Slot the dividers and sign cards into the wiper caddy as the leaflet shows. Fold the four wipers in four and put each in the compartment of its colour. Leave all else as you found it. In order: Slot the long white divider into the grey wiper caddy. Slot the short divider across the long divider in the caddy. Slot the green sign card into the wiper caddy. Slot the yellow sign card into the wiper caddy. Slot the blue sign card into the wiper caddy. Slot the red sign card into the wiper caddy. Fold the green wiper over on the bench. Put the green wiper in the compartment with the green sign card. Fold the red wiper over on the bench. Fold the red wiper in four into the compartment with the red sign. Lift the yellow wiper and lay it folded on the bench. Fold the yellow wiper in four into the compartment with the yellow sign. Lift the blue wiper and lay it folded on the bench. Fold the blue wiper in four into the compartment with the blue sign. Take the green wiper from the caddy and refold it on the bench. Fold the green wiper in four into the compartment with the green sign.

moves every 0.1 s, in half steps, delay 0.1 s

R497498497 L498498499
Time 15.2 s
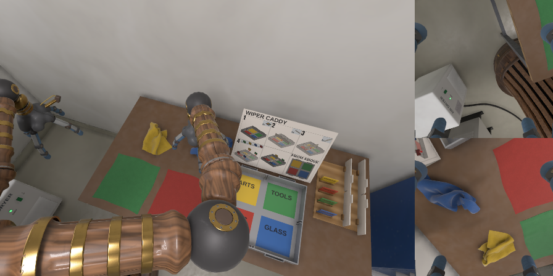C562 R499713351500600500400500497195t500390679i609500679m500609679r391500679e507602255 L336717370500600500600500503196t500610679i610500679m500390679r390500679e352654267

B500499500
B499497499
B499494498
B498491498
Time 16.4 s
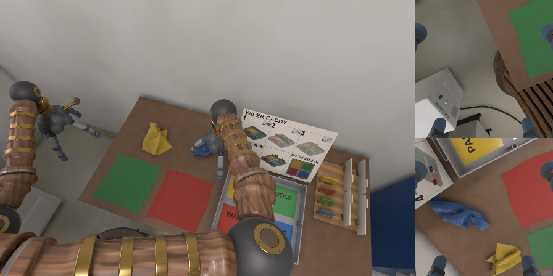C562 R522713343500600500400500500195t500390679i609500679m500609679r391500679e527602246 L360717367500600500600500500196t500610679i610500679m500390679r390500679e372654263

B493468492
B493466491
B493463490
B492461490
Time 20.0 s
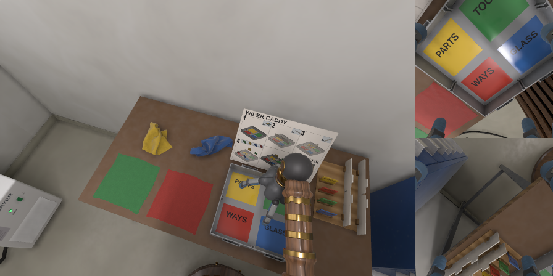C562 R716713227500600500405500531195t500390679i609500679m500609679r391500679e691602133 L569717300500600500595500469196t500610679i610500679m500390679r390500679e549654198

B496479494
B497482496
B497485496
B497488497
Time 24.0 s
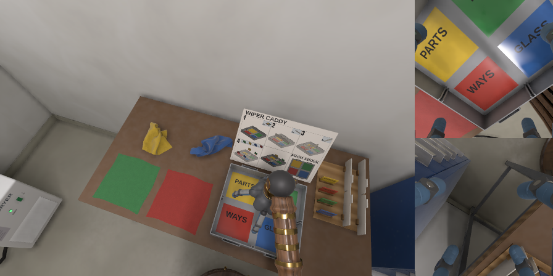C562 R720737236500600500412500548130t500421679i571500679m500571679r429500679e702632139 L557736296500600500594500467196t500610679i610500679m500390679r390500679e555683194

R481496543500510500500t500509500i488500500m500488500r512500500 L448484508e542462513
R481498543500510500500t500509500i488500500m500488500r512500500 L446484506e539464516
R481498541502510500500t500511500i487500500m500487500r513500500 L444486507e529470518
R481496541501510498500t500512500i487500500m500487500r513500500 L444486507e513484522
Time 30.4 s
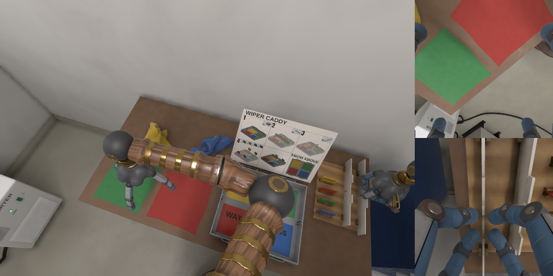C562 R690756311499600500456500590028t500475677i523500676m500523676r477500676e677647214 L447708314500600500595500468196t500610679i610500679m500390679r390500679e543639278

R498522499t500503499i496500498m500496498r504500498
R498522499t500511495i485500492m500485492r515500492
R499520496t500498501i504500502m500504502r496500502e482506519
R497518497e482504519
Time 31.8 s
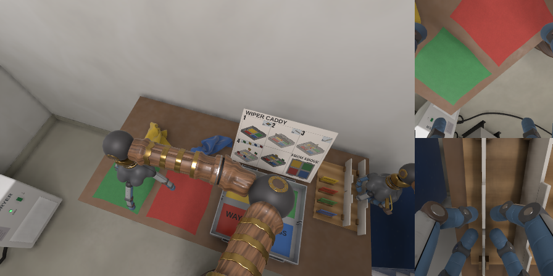C562 R691763311500600500456500590028t500477679i524500679m500524679r476500679e673650217 L447708314500600500595500468196t500610679i610500679m500390679r390500679e543639278

Rt500505500i494500500m500494500r506500500
Rt500506499i493500499m500493499r506500499
Rt500506499i493500499m500493499r506500499
Rt500505500i494500500m500494500r506500500
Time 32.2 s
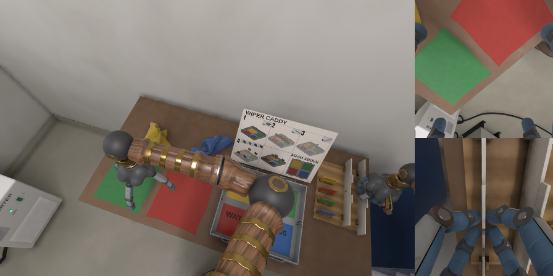C562 R691763311500600500456500590013t500484679i517500679m500517679r482500679e673650217 L447708314500600500595500468196t500610679i610500679m500390679r390500679e543639278

Rt500499500i494500500m500494500
Rt500501500i498500499m500498499r501500500
Rt500512493i483499489m499483489r516500490
Rt500523486i469499477m499470477r530501478
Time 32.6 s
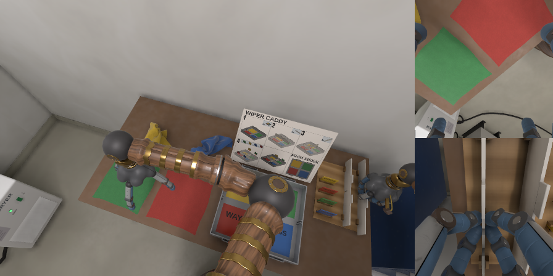C562 R691763311500600500456500590009t500485679i514500680m501514680r485499680e673650217 L447708314500600500595500468196t500610679i610500679m500390679r390500679e543639278

Rt500529479i460499467m499460467r539501468
Rr536502470
Ri462498469m499462469r535502471
Rt500526481r535502472
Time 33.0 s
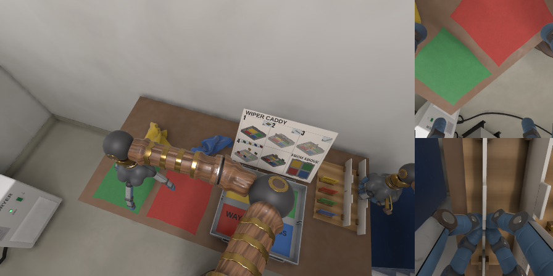C562 R690763311500600500456500590003t500488677i511501678m501511678r489499677e673650217 L447708314500600500595500468196t500610679i610500679m500390679r390500679e543639278

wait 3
L498498499
hold
L494496499
L492494500500500502500
L492494500
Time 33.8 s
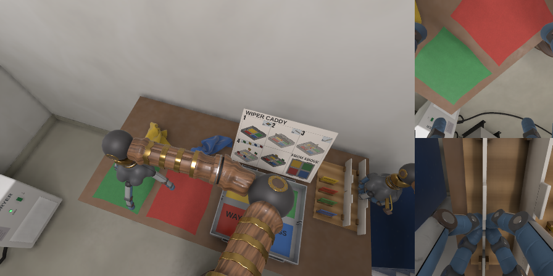C562 R690763311500600500456500590003t500488677i511501678m501511678r489499677e673650217 L446707314500600500595500468196t500610679i610500679m500390679r390500679e543639278

L492492500e496508499
Ri462496469r535503472 L490490500e492512500
L490490502e492514500
L488490503502500501500e492512500
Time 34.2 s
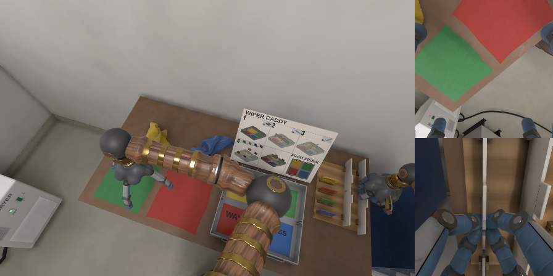C562 R690763311500600500456500590003t500488677i511501678m501511678r489499677e673650217 L444705315499600500595501468196t500610679i610500679m500390679r390500679e541641279

L488488501e492512500
L488486501e490514500
L486486503500500502500e487518499
L486486503e487516499
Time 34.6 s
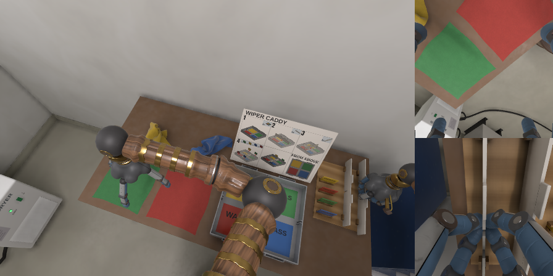C562 R691763311500600500456500590003t500488677i511501678m501511678r489499677e673650217 L442702316498600501595503468196t500610679i610500679m500390679r390500679e539644278

Rr534504472 L486484501499500502500e488514501
L486484501499502502500e485518499
L488484503500502502500e485520497
L486482503501504504500e485520497
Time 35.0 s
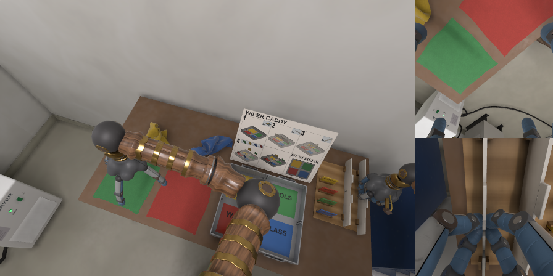C562 R691763311500600500456500590003t500488677i511501678m501511678r489499677e673650217 L439698317496600500594504468196t500610679i610500679m500390679r390500679e536648278

L486484501499504504500e485522497
L488484503497504505500e485524495
Ri462495469m498462469r534505473 L490486502497506505500e484524493
L490488500497508505500e484526492
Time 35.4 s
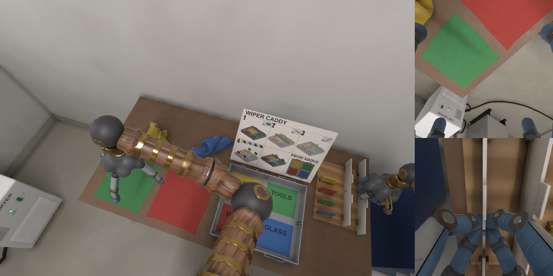C562 R691763311500600500456500590003t500488677i511501678m501511678r489499677e673650217 L437695318492600499593507464196t500610679i610500679m500390679r390500679e533653277

L492488500495510505500e484526492
L492490502495510505500e486526491
L492492502494512508500e485528489
L494494499492514508500e487528487
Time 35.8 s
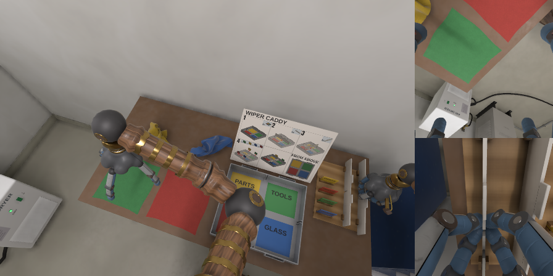C562 R690763311500600500456500590003t500488677i511501678m501511678r489499677e673650217 L436693318487599495589510456196t500610679i610500679m500390679r390500679e529660275

L496496499492514510500e488530482
L496498501492516510500
Rt501526481i462494469 L496500501490518511500e488530482
L496502499486520511500
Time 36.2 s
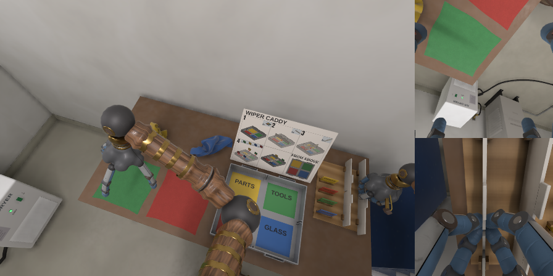C562 R690763311500600500456500590003t500488677i511501678m501511678r489499677e673650217 L435692319478597490582513444196t500610679i610500679m500390679r390500679e527666270

L498504499486522511500e486534477
L500504502487524513500
L498506500483524514500e487534472
L500508500483526514500
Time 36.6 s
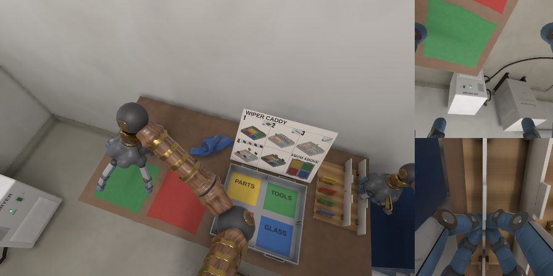C562 R690763311500600500456500590003t500488677i511501678m501511678r489499677e673650217 L434693319465592483569513428196t500610679i610500679m500390679r390500679e524674265

L500510502481528515500
L502510501479528515500e484534469
Rt501526481i462493468r534506473 L504512499479528515500e482536465
L504514499479528515500e484534465
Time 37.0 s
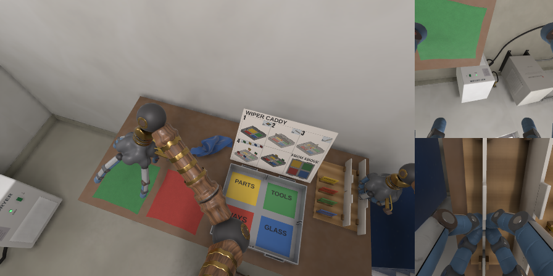C562 R691763311500600500456500590003t500488677i511501678m501511678r489499677e673650217 L435695319451584478550507413196t500610679i610500679m500390679r390500679e521682257

L504514501477528516500e484532467
L506514501475530516500e482530465
L508516500473530517500e481530463
L508516500474530519500e479530464
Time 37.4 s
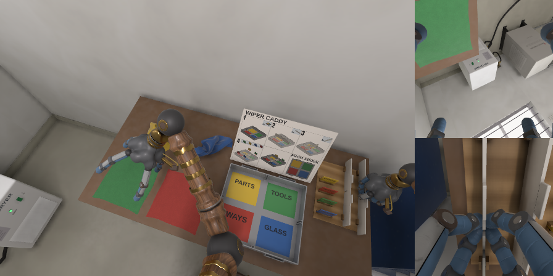C562 R691763311500600500456500590003t500488677i511501678m501511678r489499677e673650217 L436698320435572476528494404196t500610679i610500679m500390679r390500679e516690248

L508516500474530519500e477530462
Rt501527480i462492468r534507473 L510514500471530517500e475528463
Rt501527480 L510514500469530517500e473526463
Rt501527480 L508514500470532519500e471524464
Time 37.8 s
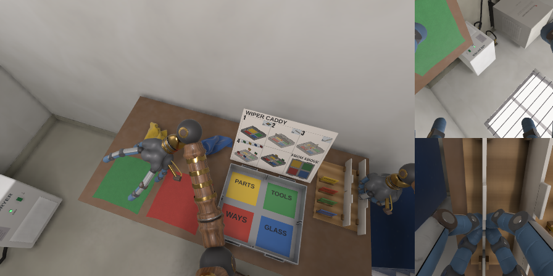C562 R691763311500600500456500590003t500488677i511501678m501511678r489499677e673650217 L438701320420557479507474404196t500610679i610500679m500390679r390500679e510697239

Rt501526480 L508510500470530519500e467524465
Rt501526480 L506504501473528517500e464520469
Rt501526481 L505500503477526514500e465516475
Rt501526481 L503494503480522511500e469512483
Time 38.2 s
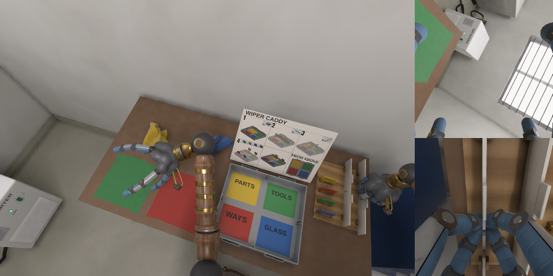C562 R691763311500600500456500590003t500488677i511501678m501511678r489499677e673650217 L440701322410541487491453412196t500610679i610500679m500390679r390500679e502702230

Rt501526481m497462469 L500490502483520508500e472510486
Rt501526481i462491468 L500488502487518507500e474508487
Rt501526481 L502486501487516505500e475508491
Rt501526481r533508474 L504488501487516505500e477506491
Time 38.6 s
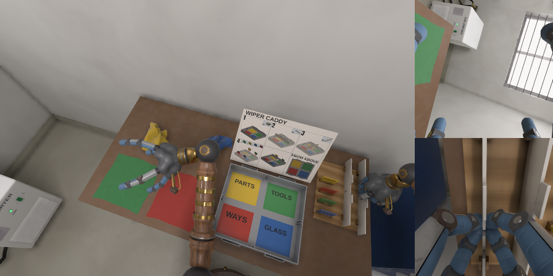C562 R690763311500600500456500590003t500488677i511501678m501511678r489499677e673650217 L441698323407535496482442420196t500610679i610500679m500390679r390500679e496705226

Rt501526481 L506492499487516505500e478506487
Rt501526481 L509496496487518505500e478506485
Rt501526481 L513498495486518503500e480506484
Rt501526481 L515502492484516504500e484506483
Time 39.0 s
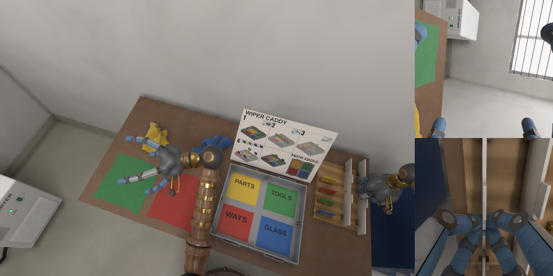C562 R691763311500600500456500590003t500488677i511501678m501511678r489499677e673650217 L444697323405532505474433430196t500610679i610500679m500390679r390500679e490706221

Rt501526481 L519504492484516504500e486506483
Rt501526481 L522506489482518502500e485506481
Rt501526481 L523510486482518502500e487506478
Rt502526481i462490468 L525512486482518502500e491504478
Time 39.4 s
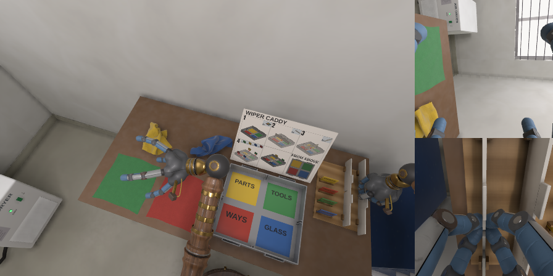C562 R691763311500600500456500590003t500488677i511501678m501511678r489499677e673650217 L449699321406531514467424444196t500610679i610500679m500390679r390500679e487708216

Rt502526481 L527512485484518500500e493504479
Rt502526481 L527514485483516498500e493504481
Rt502526481 L526512488485514497500e495502487
Rt502526481 L522508491488514494500e496502493
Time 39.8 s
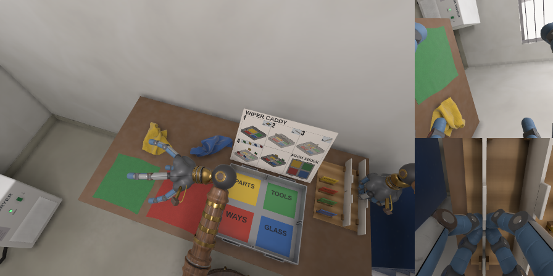C562 R691763311500600500456500590003t500488677i511501678m501511678r489499677e673650217 L456702319409534521460418460196t500610679i610500679m500390679r390500679e486709210

Rt502526481 L515506494491512490500e495502497
Rt502526481 L508502498493508487500e495500505
Rt502526481r533509474 L501496504497506486500e493496512
Rt502526481 L496492507499506486500
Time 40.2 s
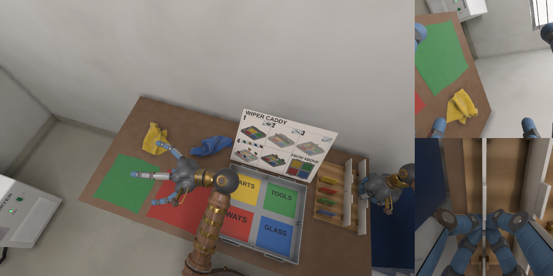C562 R691763311500600500456500590003t500488677i511501678m501511678r489499677e673650217 L459703319414543526450420467196t500610679i610500679m500390679r390500679e485709209

Rt502526481 L488488509500504484500
Rt502526481 L486486509502504483500e483498524
Rt502526481 L484482510504504483500e477498526
Rt502526481i462489468 L480480511504504483500e475496526
